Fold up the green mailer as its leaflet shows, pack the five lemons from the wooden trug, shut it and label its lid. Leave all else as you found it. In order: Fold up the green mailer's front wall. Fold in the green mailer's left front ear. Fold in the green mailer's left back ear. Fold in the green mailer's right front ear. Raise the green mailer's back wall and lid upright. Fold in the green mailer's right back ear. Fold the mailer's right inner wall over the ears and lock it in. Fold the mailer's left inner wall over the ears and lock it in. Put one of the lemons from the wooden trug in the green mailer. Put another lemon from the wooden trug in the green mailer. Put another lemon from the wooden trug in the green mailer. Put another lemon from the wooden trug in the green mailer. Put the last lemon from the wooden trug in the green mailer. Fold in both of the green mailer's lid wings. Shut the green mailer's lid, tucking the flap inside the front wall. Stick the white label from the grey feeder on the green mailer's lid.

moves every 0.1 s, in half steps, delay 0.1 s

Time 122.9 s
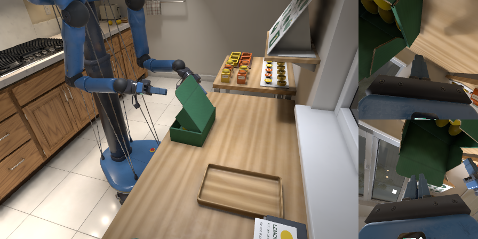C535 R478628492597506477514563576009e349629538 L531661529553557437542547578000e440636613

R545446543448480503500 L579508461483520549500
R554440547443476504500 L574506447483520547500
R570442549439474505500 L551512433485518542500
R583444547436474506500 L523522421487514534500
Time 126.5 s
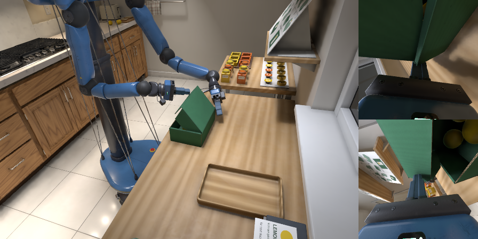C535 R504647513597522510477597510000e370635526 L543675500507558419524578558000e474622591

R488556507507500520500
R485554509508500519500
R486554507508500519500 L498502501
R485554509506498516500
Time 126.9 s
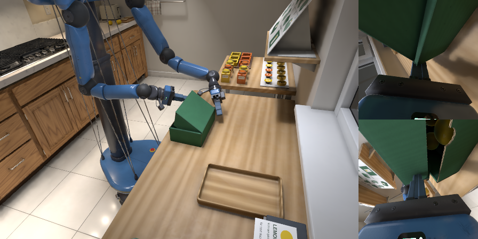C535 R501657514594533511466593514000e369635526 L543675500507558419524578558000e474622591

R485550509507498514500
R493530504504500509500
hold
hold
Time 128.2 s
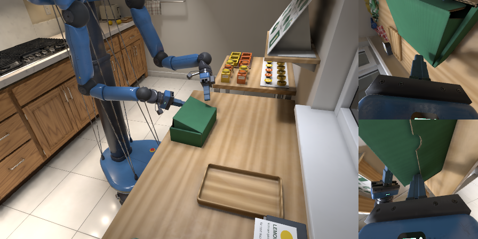C535 R498665516591540513458589517000e368635526 L521652506497568426525572565000e459630597

L436516514508504500500
R496498499 L469526508509500496500
R478490496 L484532504507498496500
R458482493 L487534503507498496500
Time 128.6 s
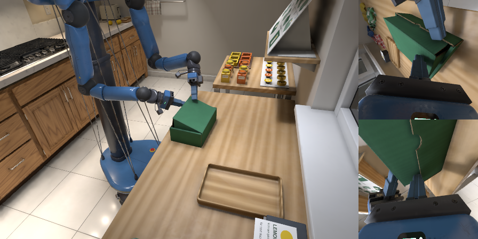C535 R497665516591540513458589517000e366635527 L509656509497572431527567569000e452632601

R450478493 L489538503510498494500
R453478492 L489538503508498494500
R472488495 L493536502505498495500
L496534501507500496500
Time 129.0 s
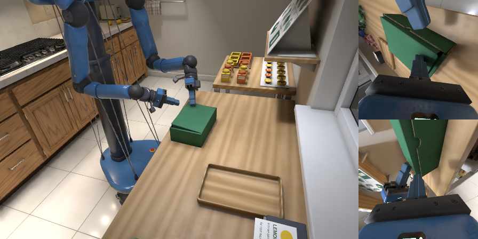C535 R488661514591540513458589517000e359633530 L507663509501576435528562573000e450633602

R502500501 L498522499
hold
hold
L500506500
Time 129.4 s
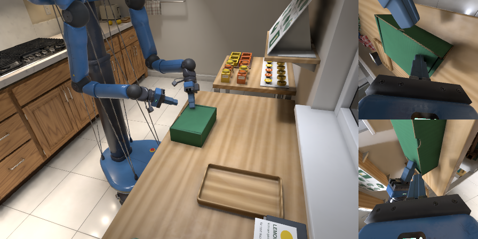C535 R487660514591540513458589517000e358633531 L507667509503578437530560575000e449633602

R500500500
hold
R499500502
R499498502
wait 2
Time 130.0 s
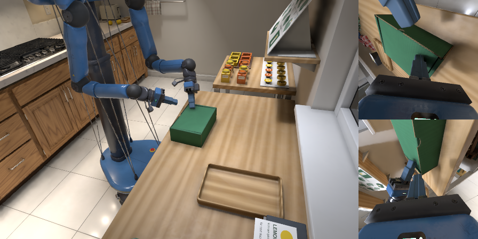C535 R487660514591540513458589517000e358633531 L507667509503578437530560575000e449633602

hold
R497494439498516499510 L502468492500516494510
R493486378496530499509 L505430483498534485511
R488482358497534497500 L510426472496550476500
R483482359495534497505 L511444466497564472518
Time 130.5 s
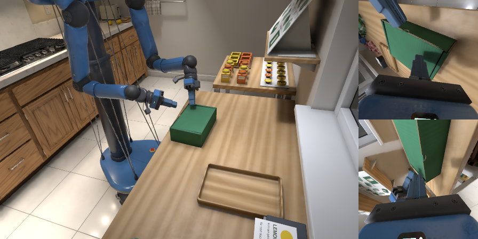C535 R486658498592539499462590521010e361633534 L508657507498577436547557567000e455631597

R479484360492534498500 L512456464497568470500
R473484360492534500510 L511460466496568470506
R466482363492532500500 L510466470496568470500
R462482364492532500506 L510468470496568470506
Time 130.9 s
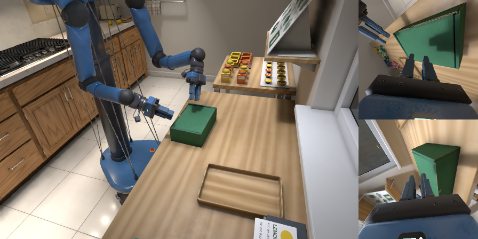C535 R480654467589537475469592525018e370635535 L510648499482577439585543530024e466624586

R459482365492530500500 L510468470496568470500
R457482365494528500506 L513468468496568470500
R452482367493528502500 L513468466496568470500
R450482369493528502506 L516466463496566468500
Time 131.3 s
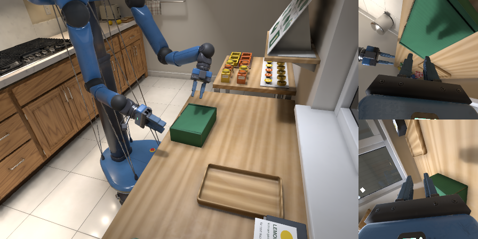C535 R473651441583535457474593526030e376636530 L512642493472580447596525486030e474616578

R445482370493526502500 L519460458496566468500
R442482373493524504500 L520458456495562472500
R440480375495522505500 L514472471496540482500
R437480378497522505500
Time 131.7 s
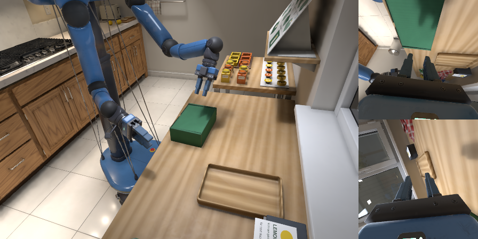C535 R459646409572534439477594526036e385636515 L517633483467586461578501437030e483598563

R432482381497522505500
R429482384497520503500 L499498502
R425480385499520504500
R422482386501520504500
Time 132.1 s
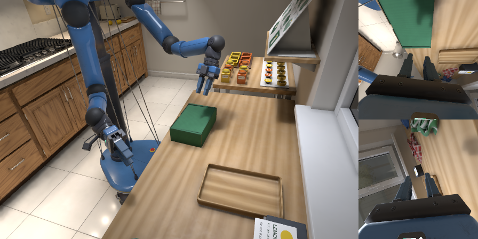C535 R444642383561535429479594528036e388633499 L517632483467586461576500435030e483597563

R417484391501518504500
R418484404501518504500
R447488443
R482494481501504502500
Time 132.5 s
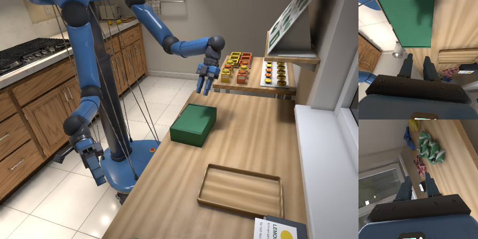C535 R427639361550537422480593531036e387628485 L517633482467586462576500436030e483598563

hold
R501498502
hold
hold
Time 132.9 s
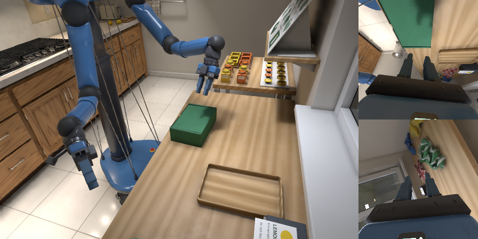C535 R426639360549538422480593532036e387627485 L517633483467586461577500436030e483598563

L498498499
L498498501
hold
hold
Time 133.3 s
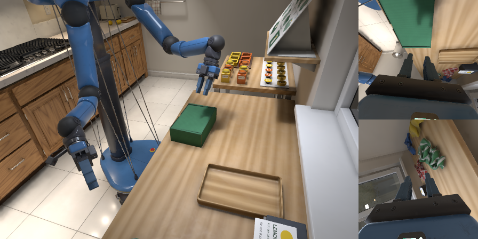C535 R426639360549538422480593532036e387627485 L517632483467586462576500436030e483598563

hold
B500498501
B499494506
B498488513
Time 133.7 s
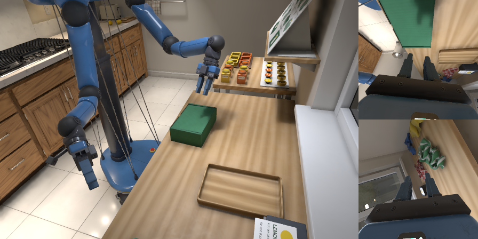C535 R427639360549538422479593532036e387627484 L517632483467586461577500436030e483598563

B498481519
B497475525
B496470530
B496464536
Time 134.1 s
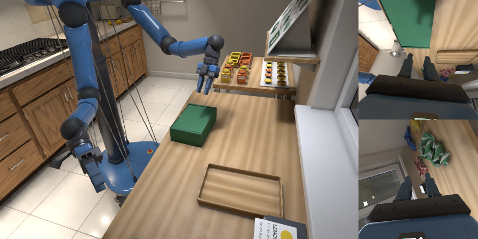C535 R436639355555538425477593530036e388627475 L518632484470586459581500441030e477598561

B496460541
B496457544
B495454547
B495450550
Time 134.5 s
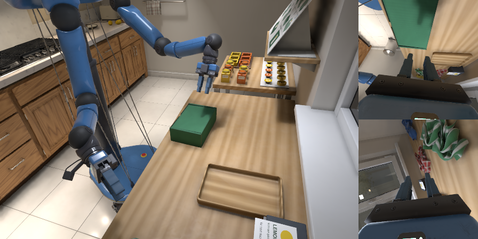C535 R454639348564538433474593527036e392627460 L519632486476586456588500452030e469598557

B495449552
B496449552
B495449552
B495450551
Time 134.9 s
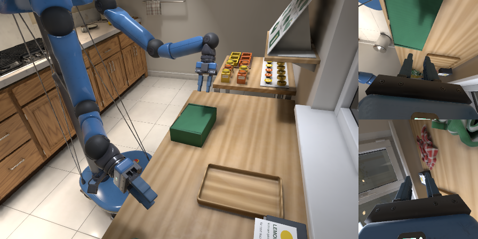C535 R476639342573538443470593523036e397627446 L520632488482586453594500465030e462598552

B495452550
B496454547
B496458543
B496462539
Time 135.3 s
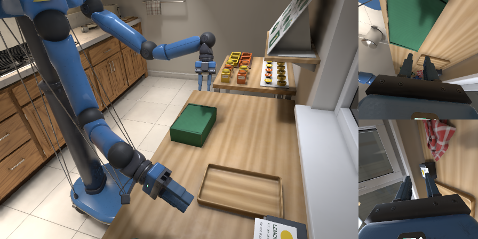C535 R502639340581538456467593518036e408627427 L521632491491586450598500481030e452598544

B496467534
B497472528
B497477523
B498483517
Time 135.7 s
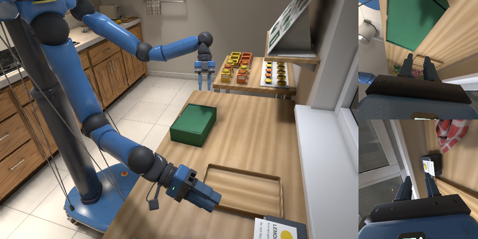C535 R517639340585538464465593515036e414627420 L522632492495586450600500490030e448598540

B498490511
hold
hold
hold
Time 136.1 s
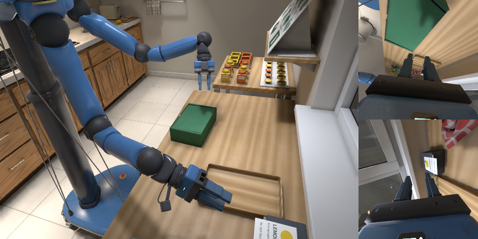C535 R522639341586538467465593514036e416627417 L522633493497586450600500494030e447598538

hold
hold
hold
R500504500 L500504500
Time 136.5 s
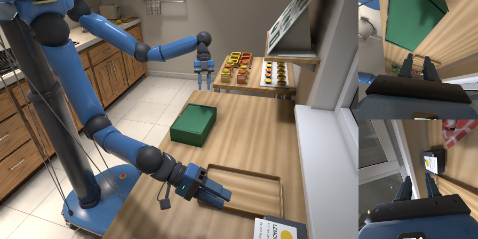C535 R522639341586538467465593513036e416627417 L522632494497586450600500494030e447598538

R499514502e500516500 L499514502e500516500
R499530502e500534500 L499530502e500534500
R500542500e500542500 L500544500e500544500
R501550498e500542500 L501552498e498544499
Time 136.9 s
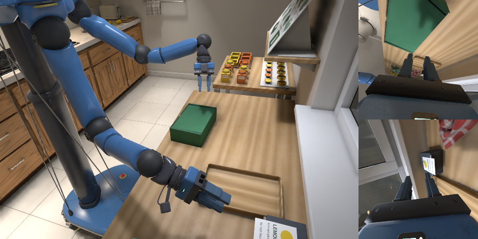C535 R522643341586538467465593513036e416631417 L522636494497586450600500494030e447601538

R501548498e500540500 L500548500e498542499
R498542499e500540500 L498542499e500540500
R498538501e500540500 L498536499e500540500
R499538502e500540500 L500538500e500540500
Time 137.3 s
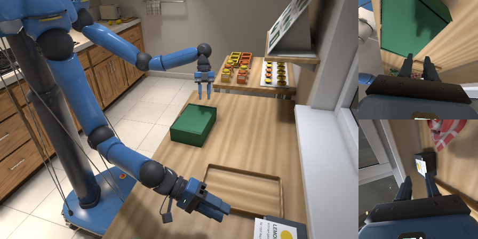C535 R522655341586538467465593513036e416643417 L522648493497586450600500494030e446613538

R500536500e500540500 L499536502e500540500
R500526500e501538498 L500526500e502538501
Re501522498
hold
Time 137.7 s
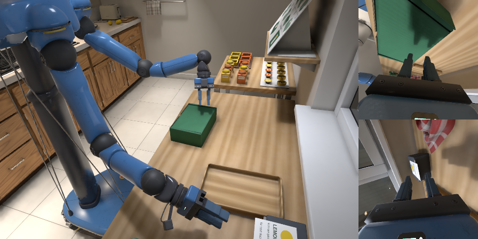C535 R522662341586538467465593514036e416650417 L522655493497586450600500494030e447620538

hold
L498502501
hold
R504504501
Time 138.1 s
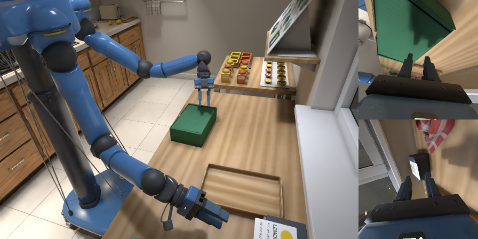C535 R522661341586538467465593513036e416650417 L521655493497586450600500494030e447620538

R528514503498498493500
R553522504494496484500
R561526504493496480500
R564524502493496480500
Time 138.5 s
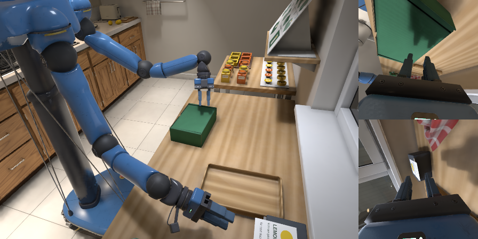C535 R530665342590530468472595510036e420648416 L522655493497586450600500494030e446620538

R562518494495500486500
R558510484498500493500
R548504484
R534500488500500500464
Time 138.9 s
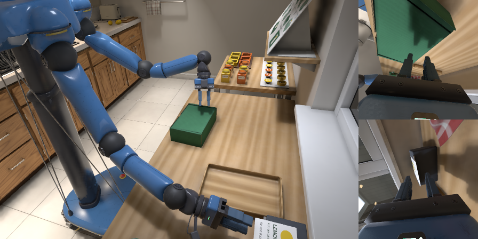C535 R543668340592521468480598507036e431640409 L522655493497586450600500494030e447620538

R518496494
R505494497
R500494500
hold
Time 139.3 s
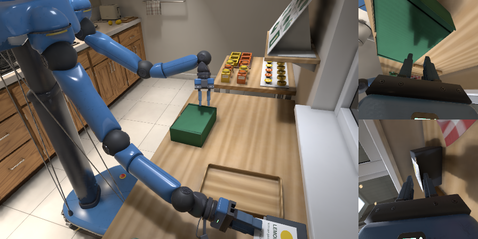C535 R547668338592521468480598507021e433638408 L522655493497586450600500494030e447620538

hold
hold
hold
hold
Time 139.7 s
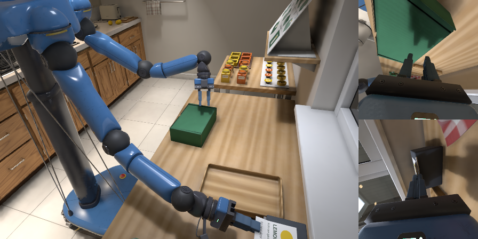C535 R547668338592521468480598507000e433638408 L522655493497586450600500494030e447620538

R499498502
hold
hold
R497482503 L506500510
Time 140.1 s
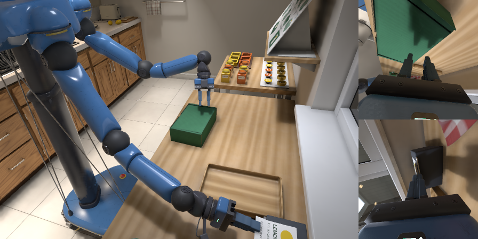C535 R547667338592521468480598507000e433638408 L522655493497586450600500494030e447620538

R497464503 L510500517
R493460504 L507500514
R491458502
R491458502 L500498500
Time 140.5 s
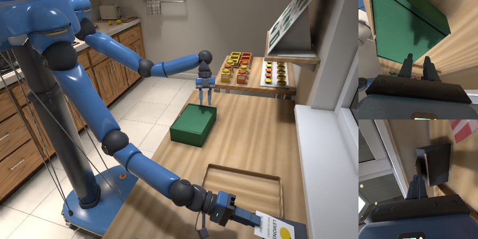C535 R546659339592521468480598507000e431640410 L523655496497586450600500494030e448619539

R491456504
R477446515
R462436533
R457450569
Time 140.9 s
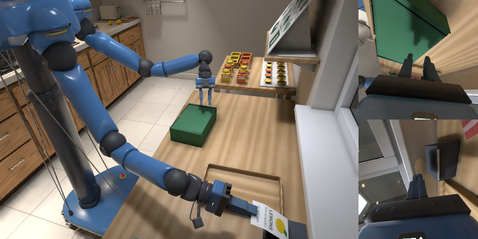C535 R541648343592521468480598507000e426644413 L523655495497586450600500494030e448619539

R456472602
R460490620498502499500
R462496629
R463500633501502498500
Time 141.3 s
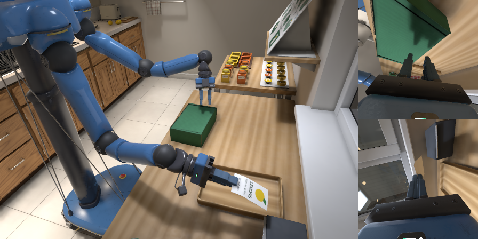C535 R532644364592521466480598507000e417652425 L523655496497586450600500494030e448619539

R463502633
R463504631
R463504631500500500500
R463506633500502500500
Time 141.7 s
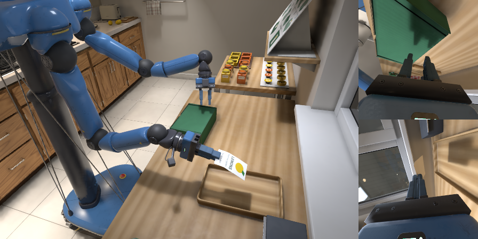C535 R523644397591521465480598508000e398658442 L523655496497586450600500494030e448619539

R465506633
R465508633500500500500
R465508633500500500500
R465508633500500500500
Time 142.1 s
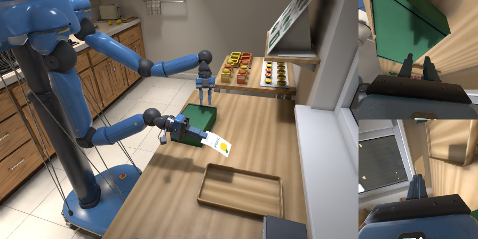C535 R515646426590521463480598508000e386659445 L523655496497586450600500494030e448619539

R465508633500502500500
R467510634
R467512634
R467510634500500500500
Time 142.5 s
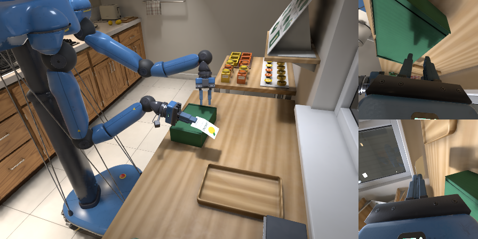C535 R507647454590521461481598508000e385658443 L523655496497586450600500494030e448619539

R466510636
R464510635499500502500
R467510624
R481508580
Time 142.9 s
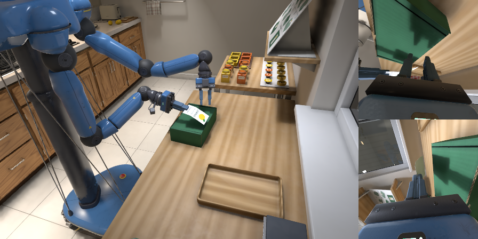C535 R499649483589520460482598509000e394658450 L523655496497586450600500494030e448619539

R494504530
hold
hold
hold
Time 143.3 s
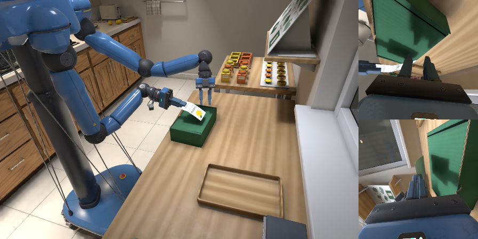C535 R498649486590521461481598508000e395658452 L523655496497586450600500494030e448619539

hold
R499502502 L499500504
hold
R500502500
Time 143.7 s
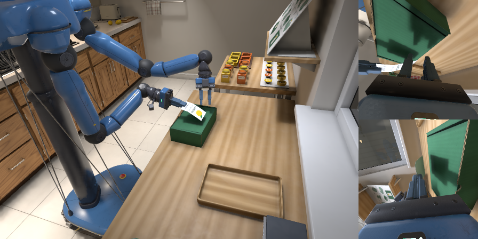C535 R498649486590521461481598508000e395658452 L523655496497586450600500494030e448619539

L500498500
hold
L497498495502500501484
R497510503 L487500472
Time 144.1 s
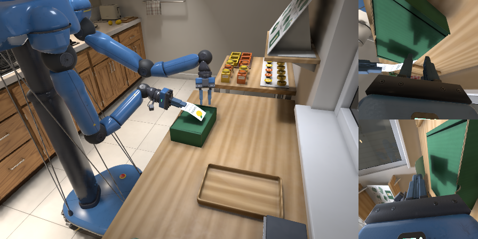C535 R498650486590521461481598508000e395658452 L523655496497587450600500494030e448619539

R495520503 L474502448500502500470
R493524502 L470506440
R495524505500502500500 L473512445
R495524505 L478522457
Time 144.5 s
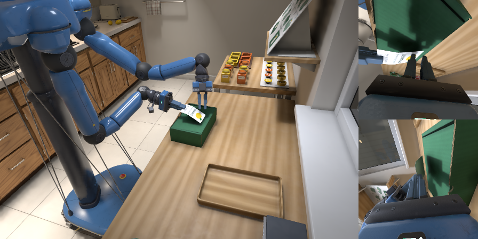C535 R497655487589521460481598508000e394658451 L517657484496587450600500493002e444622533

R497526505 L483530469
R497526503 L491522485
R496524501 L497508495
R496524501 L500512500
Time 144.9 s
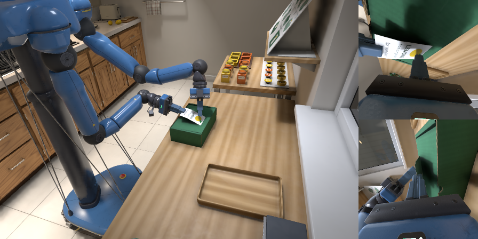C535 R496660488589521460481598508000e393658450 L515661480496587450600500493000e442624531

R498524501 L500522500
R498514499 L500528500
R500504500500500500513 L500526500
R500500500 L498516499
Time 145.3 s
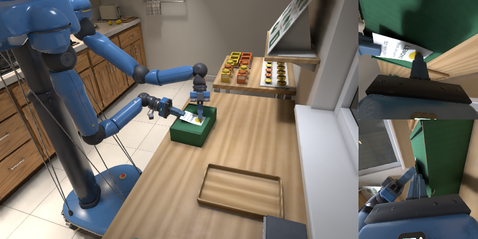C535 R496664488589521460481598508000e393658450 L515666480496586450600500493000e441625532

hold
hold
hold
hold
